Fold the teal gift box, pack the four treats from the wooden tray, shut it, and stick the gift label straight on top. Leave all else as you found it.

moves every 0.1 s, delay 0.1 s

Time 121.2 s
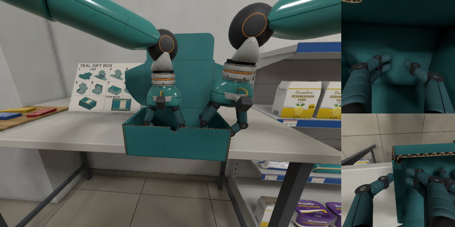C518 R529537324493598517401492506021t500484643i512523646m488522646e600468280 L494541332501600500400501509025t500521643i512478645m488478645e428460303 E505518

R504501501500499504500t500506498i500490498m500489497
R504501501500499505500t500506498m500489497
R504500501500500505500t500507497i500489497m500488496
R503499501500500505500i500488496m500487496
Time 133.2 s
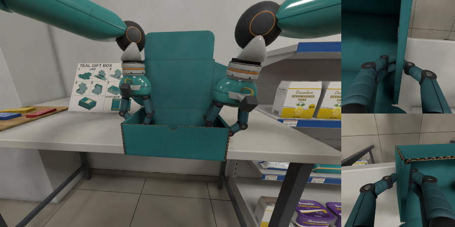C518 R530535324490598516401489506002t500492643i512512646m488512646e601467278 L474534339500600500400500507003t500511645i512491646m488490646e413457299 E505518

R511495515500501500500 L512495518500501501500
R513497518500502500500 L514498521
R513498518 L514498520500501500500
R508499511 L508498512
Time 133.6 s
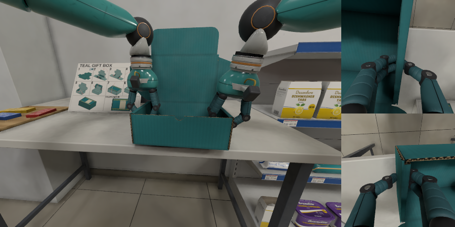C518 R535533331491598516401489507002t500492643i512512646m488512646e602466278 L479531346500600500400500509003t500511645i512491646m488490646e422459302 E505518

hold
L500500500
hold
R500500500
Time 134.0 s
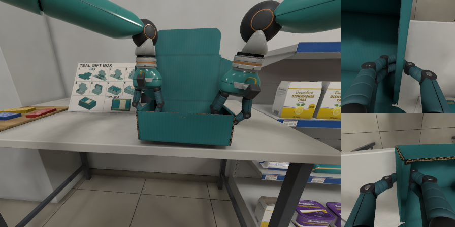C518 R536532332491598516401489507002t500492643i512512646m488512646e602466278 L481531348500600500400500509003t500511645i512491646m488490646e423459302 E505518

hold
hold
B500503500
B501506500
B502509500
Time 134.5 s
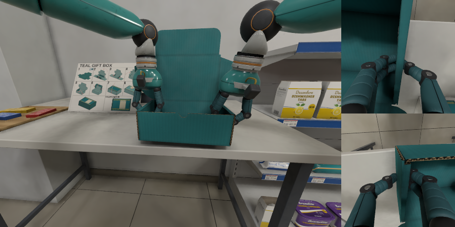C518 R536532332491598517401489507002t500492643i512512646m488512646e601466278 L481531348500600500400500509003t500511645i512491646m488490646e423459302 E505518

B502512501
B503515501
B503518500
B504521500
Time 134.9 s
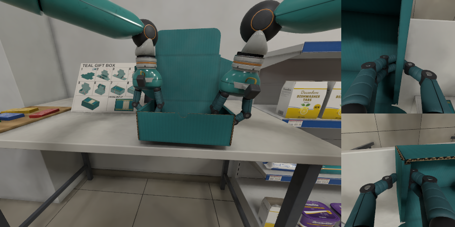C518 R536532332491598517401489507002t500492643i512512646m488512646e601466278 L481531348500600500400500509003t500511645i512491646m488490646e422459302 E505518

B504523501
B504525501
B505528501
B505530500
